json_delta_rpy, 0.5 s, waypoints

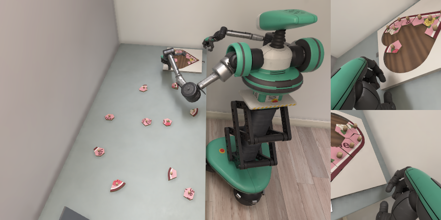R 611 196 868, 3 1 -100, 88 48 3, 10, tips 18 29 106, 18 65 108, 7 44 74, -10 40 66, -21 40 59. L 418 528 873, 5 0 -100, -100 4 -5, 11, tips 18 -28 106, 18 -66 108, 6 -43 74, -10 -41 65, -21 -39 59. Base. Camera -1078 765 1942, 70 -10 -70, -14 -99 0

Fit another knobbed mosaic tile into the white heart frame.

{"right": {"position": {"x": -0.1, "y": -0.1, "z": -0.1}, "thumb": {"thumb_x": 0.0, "thumb_y": -0.3, "thumb_z": 0.0}, "index": {"index_x": 0.0, "index_y": 0.1, "index_z": 0.0}, "middle": {"middle_x": 0.0, "middle_y": 0.0, "middle_z": 0.1}, "ring": {"ring_x": -0.1, "ring_y": -0.3, "ring_z": -0.4}, "little": {"little_x": -0.2, "little_y": 0.5, "little_z": -0.7}}, "left": {"position": {"x": -138.0, "y": 58.0, "z": -3.7}, "rotation": {"roll": -0.3, "pitch": 1.0, "yaw": 43.1}, "thumb": {"thumb_x": -0.1, "thumb_y": -0.1, "thumb_z": -0.1}, "index": {"index_x": 0.2, "index_y": 0.0, "index_z": 0.4}, "middle": {"middle_x": 0.0, "middle_y": -0.1, "middle_z": -0.4}, "ring": {"ring_x": -0.1, "ring_y": 0.4, "ring_z": 0.3}, "little": {"little_x": 0.4, "little_y": 0.1, "little_z": 0.0}}, "base": {"forward": -0.2, "left": 0.0, "turn_left": 0.0}}
